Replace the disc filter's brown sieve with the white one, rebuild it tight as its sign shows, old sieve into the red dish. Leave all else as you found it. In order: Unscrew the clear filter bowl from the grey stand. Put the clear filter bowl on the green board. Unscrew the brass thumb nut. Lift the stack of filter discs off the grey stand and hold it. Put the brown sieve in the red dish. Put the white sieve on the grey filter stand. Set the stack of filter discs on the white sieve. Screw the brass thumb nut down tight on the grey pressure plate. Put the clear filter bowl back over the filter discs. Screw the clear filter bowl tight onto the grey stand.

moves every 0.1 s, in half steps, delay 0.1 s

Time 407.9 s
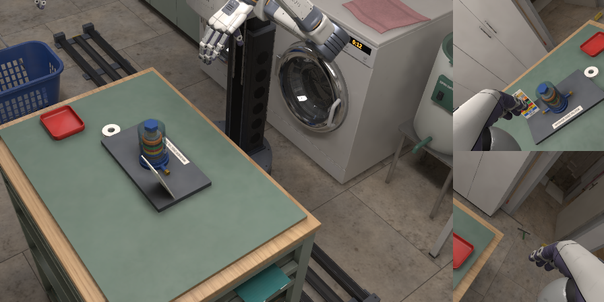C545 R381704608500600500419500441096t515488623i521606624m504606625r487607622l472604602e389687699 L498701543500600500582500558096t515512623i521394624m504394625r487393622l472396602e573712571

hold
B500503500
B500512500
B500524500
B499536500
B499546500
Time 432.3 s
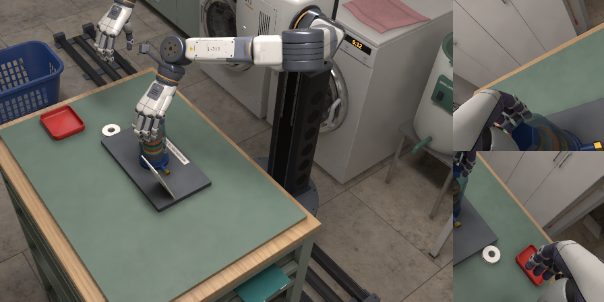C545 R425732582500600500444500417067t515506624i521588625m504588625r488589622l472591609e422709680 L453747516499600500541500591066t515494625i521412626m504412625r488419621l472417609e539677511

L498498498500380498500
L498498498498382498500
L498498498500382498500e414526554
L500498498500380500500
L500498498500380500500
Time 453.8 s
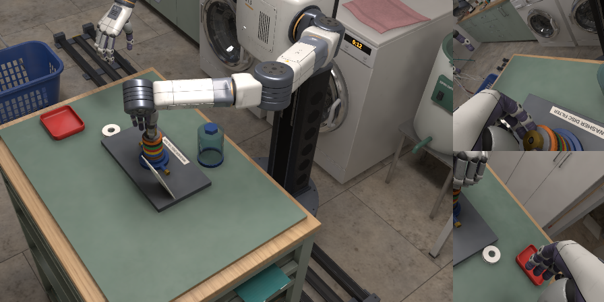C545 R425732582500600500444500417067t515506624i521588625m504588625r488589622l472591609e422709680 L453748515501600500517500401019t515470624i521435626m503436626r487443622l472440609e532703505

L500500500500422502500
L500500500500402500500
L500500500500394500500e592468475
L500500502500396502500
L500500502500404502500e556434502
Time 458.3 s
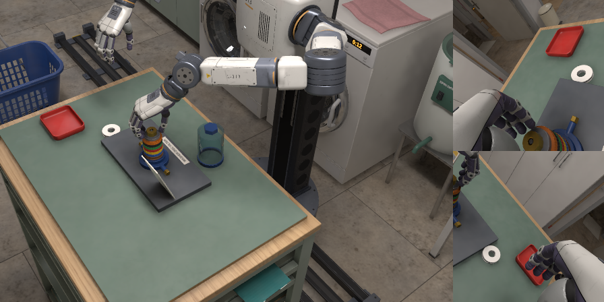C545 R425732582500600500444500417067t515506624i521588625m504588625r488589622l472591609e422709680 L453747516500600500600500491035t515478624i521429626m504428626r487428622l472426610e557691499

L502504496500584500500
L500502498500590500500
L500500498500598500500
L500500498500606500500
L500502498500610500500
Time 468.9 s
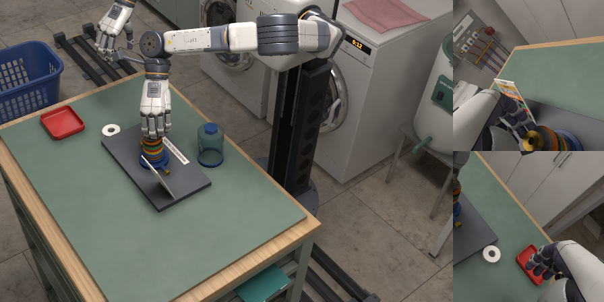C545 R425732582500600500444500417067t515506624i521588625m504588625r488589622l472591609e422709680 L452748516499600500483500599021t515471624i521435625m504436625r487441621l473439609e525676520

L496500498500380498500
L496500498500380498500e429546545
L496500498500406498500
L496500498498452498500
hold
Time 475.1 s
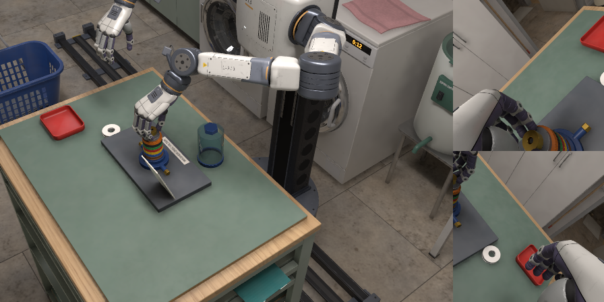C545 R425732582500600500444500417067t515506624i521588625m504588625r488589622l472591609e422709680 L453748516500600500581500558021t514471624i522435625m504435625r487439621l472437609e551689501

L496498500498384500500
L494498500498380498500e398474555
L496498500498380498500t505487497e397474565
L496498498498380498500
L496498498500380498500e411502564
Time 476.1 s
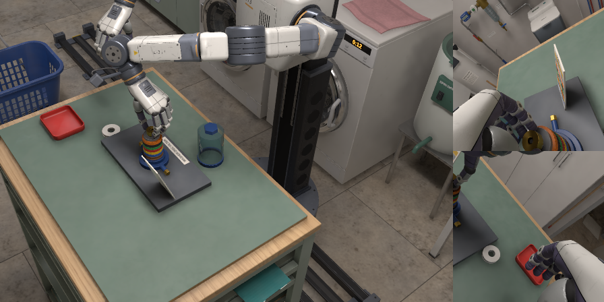C545 R424732582500600500444500417067t515506624i521588625m504588625r488589622l472591609e422709680 L452747515500600499416500554021t514471624i521435625m504435625r487439621l472437609e511688526

hold
hold
L498498500500504500500t503491498i499506499m500502500
L498498500500512500500t501498500i500501500m500501500
L498498500500522500500t500502500i500499500m500498500r500498500l500498500
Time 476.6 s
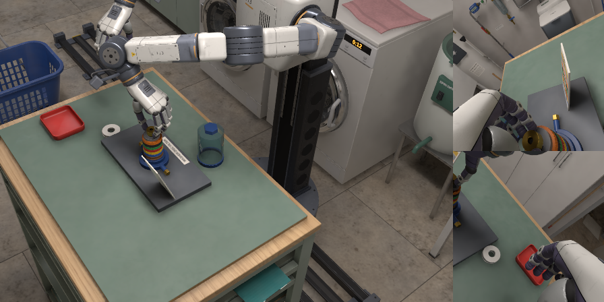C545 R425732582500600500444500417067t515506624i521588625m504588625r488589622l472591609e422709680 L452747515499600499417500556022t515471624i521434626m504434625r487439621l472437609e512687526

L498498500502534498500t500504500i500497500m500496500r500496500l500496500
L500500502502566498500t500506500i500495500m500494500r500492500l500492500
L500500502500594498500i500495500m500495500r500491500l500490500e552464468
L502498502500610500500m500498500
L502498502500614500500
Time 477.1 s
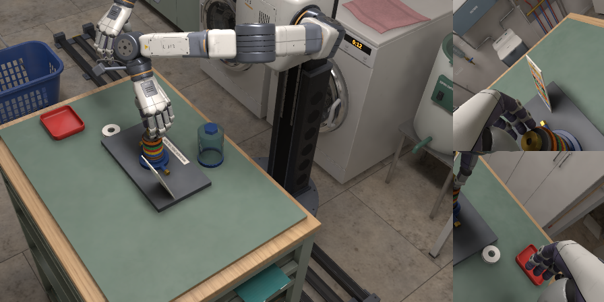C545 R424732582500600500444500417067t515506624i521588625m504588625r488589622l472591609e422709680 L452747515500600500467500595034t514477624i521429626m504428625r487429621l472427609e522681519

L502500504500612500500t501501500e582484450
L502502502500612500500
L502500502500612500500e592508447
L502500500500612500500
L502500500500608500500e585528456
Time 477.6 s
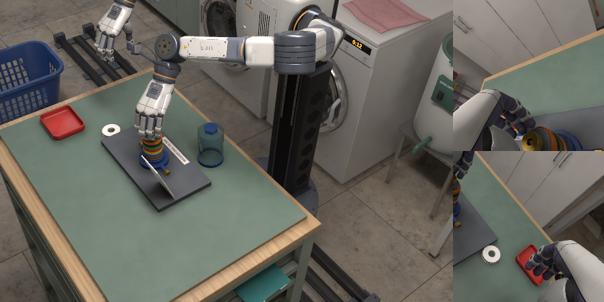C545 R425732582500600500444500417067t515506624i521588625m504588625r488589622l472591609e422709680 L452747516500600499564500577035t515478624i521428626m504429625r487428621l472425609e544682506

L502500498502602500500
L502500498502596500500
L500500498500588500500
L500502498500584500500
L500500498502582500500
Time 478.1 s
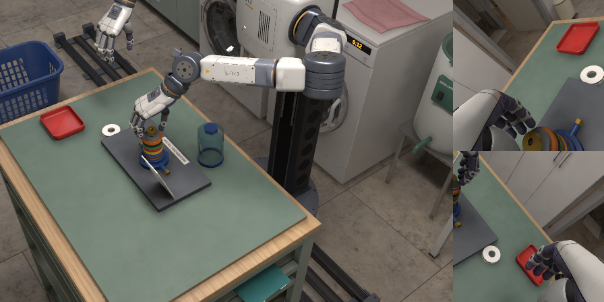C545 R425732582500600500444500417067t515506624i521588625m504588625r488589622l472591609e422709680 L453747516500600499600500503035t515478624i521428626m504429625r487428621l472425609e557692499

L502502498502580500500
L500502498500582500500
L500502498500590500500
L500500498500598500500
L500500498500604500500e416524522
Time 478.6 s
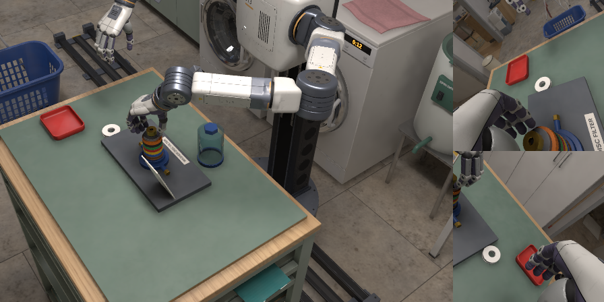C545 R425732582500600500444500417067t515506624i521588625m504588625r488589622l472591609e422709680 L453747516500600500573500432035t515478624i521428626m504429625r487428621l472425609e549704498

L498500498498610500500
L498500500498614500500
L500502500498608498500e391504558
L500500500500568498500
hold
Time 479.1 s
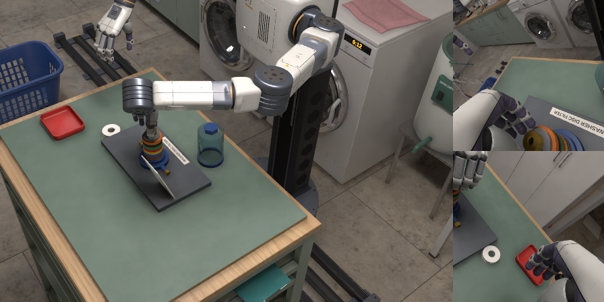C545 R424732582500600500444500417067t515506624i521588625m504588625r488589622l472591609e422708680 L453747516500600501494501400035t515478624i521428626m504429625r487428621l472425609e525706509

L502500498498504500500
hold
Lt500494500i500507500m500505500r500506500l500506500
L498502500498498498500t500488500i500513500m500512500r500512500l500512500
L500500500498496500500i500512500m500512500r501512500l501512500
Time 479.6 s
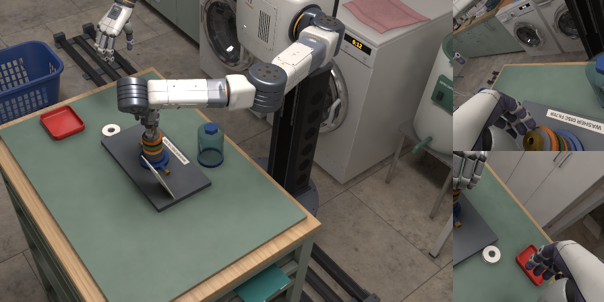C545 R425732582500600500444500417067t515506624i521588625m504588625r488589622l472591609e422708680 L453747515500600500493500400024t515473624i521434626m504433625r487434622l472431610e524706509

L502500500500488500500t500497500i500501499m500505500r501505500l501506500
L502500498500476500500t500496498i499504498m500500499r500504500l501505500
L500502498500450500500t501489496i499507497m500501498e552498470
L500502500500424500500t503484495i499511497m500503498
L502500500500400502500t503484495m500504498e600488453
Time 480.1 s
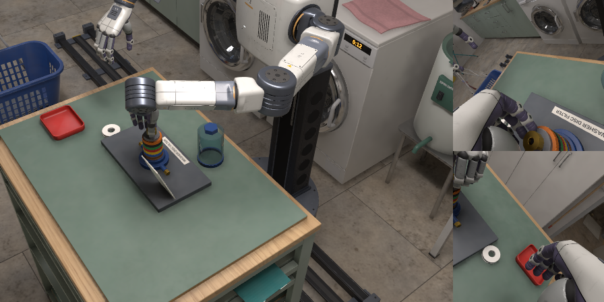C545 R425732582500600500444500417067t515506624i521588625m504588625r488589622l472591609e422709680 L453747515501600499526499404021t514471624i521435626m504436625r487442622l473440610e535706503

L500498500500388502500t502485496i499511497
L500498502500390502500
L500498502500400502500e571456487
L498498502500406502500
L498498502500414502500e532440506
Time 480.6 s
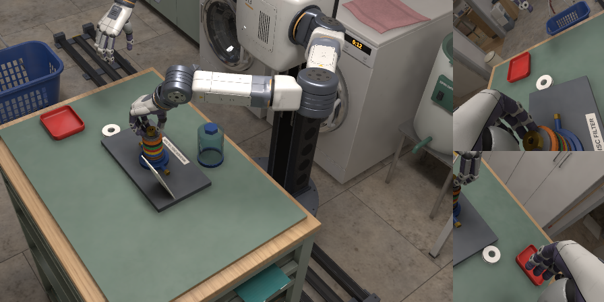C545 R425732582500600500444500417067t515506624i521588625m504588625r488589622l472591609e422709680 L453747516501600499593499464020t514471624i521435626m503436625r487442622l473441610e555698498

L498498502500416502500
L498500500502418502500
L498500502502416500500e485468513
L498498502500414500500e471498506
L498500500500408500500e453510509
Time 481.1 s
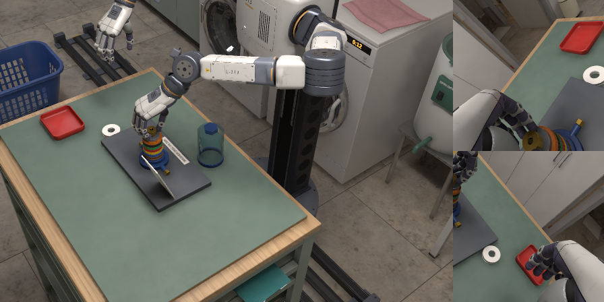C545 R425732582500600500444500417067t515506624i521588625m504588625r488589622l472591609e422709680 L453747516500600500593500537020t514471624i521435626m503435625r487442622l473441610e555688500

L498500500500396500500
L496500500500386500500
L496500500500380500500e400476549
L498500500500376498500e395476561
L498500498500376498500e399486565
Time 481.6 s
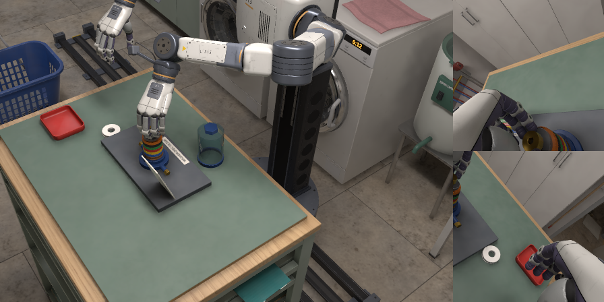C545 R425732582500600500444500417067t515506624i521588625m504588625r488589622l472591609e422709680 L452747516499600500519500598020t515471624i521435626m503436625r487442622l473441610e534684510

L498500498500376498500e405496567
L500498498500376498500e415496572
L500494500500398498500
L498494500500446498500
L500500500
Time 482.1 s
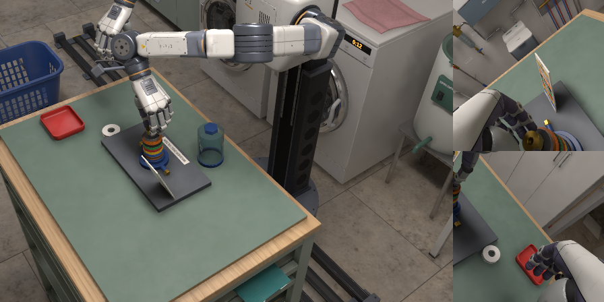C545 R424732582500600500444500417067t515506624i521588625m504588625r488589622l472591609e422709680 L452746515500600499435501576020t514471624i521435626m503436625r487442622l473441610e516685523

L502500500502498500500
hold
hold
L498504502t502492498i500506498m501502499
L500506500500498500500t500499500i500501500m500501500e498496504
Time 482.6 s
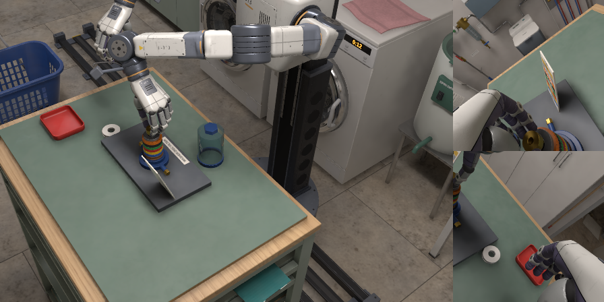C545 R425732582500600500444500417067t515506624i521588625m504588625r488589622l472591609e422709680 L452746515500600500434500575020t515471624i521435626m503436625r487442622l473441610e515685523

Lt500502500i500498500m500498500r500498500l500498500
L500502500500500500500t500504500i500496500m500496500r500495500l500495500
L498500500500512500500t500509500i500490500m500490500r500486500l500488500
L500500500500530500500t500520500i500480499m500480500r500473500l500477501
L500498502500562500500t500520500i499481499m500481500r500476500l499477500
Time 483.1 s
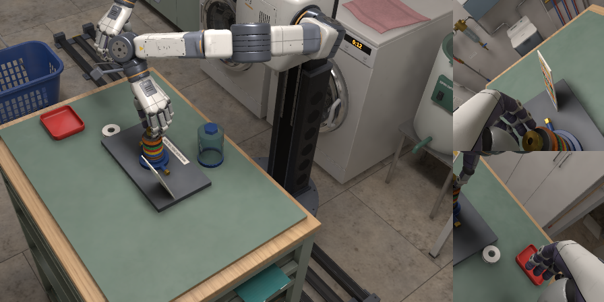C545 R424732582500600500444500417067t515506624i521588625m504588625r488589622l472591609e422709680 L452747515500600500441500581042t515481624i522424626m503425625r487428622l473427611e517684523

L502498502500588500500t500514500r500483500l501485499e555474466
L502500502500602500500l501493498
L502500500500606500500i500499500l500496499e580482452
L502500502500608500500
L502500502500606500500
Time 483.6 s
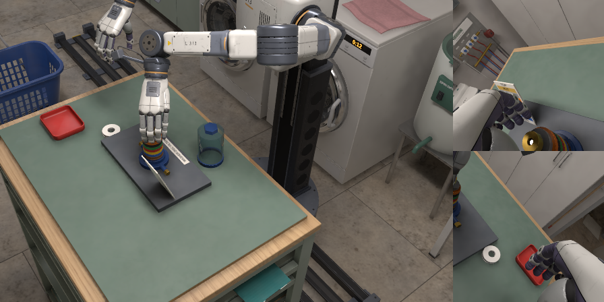C545 R425732582500600500444500417067t515506624i521588625m504588625r488589622l472591609e422709680 L452747516500600499525501597068t515495624i521411625m503412625r487411622l472410609e534679512

L502500500500606500500e588518450
L502500498500604500500
L502500500500602500500
L502502500502596500500
L500510498502564500500e538528481
